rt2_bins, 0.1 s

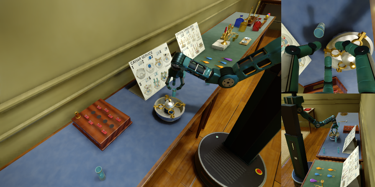R 357 -409 150, 0 0 -100, 65 76 0, 37, tips 0 -27 152, 23 13 152, -23 14 153. Base. Camera 943 159 788, -38 -65 -66, -84 54 -4

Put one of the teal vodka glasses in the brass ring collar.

0 122 124 125 128 127 118 191 128 128 128 128 128 128 128 128 128 128 128 128
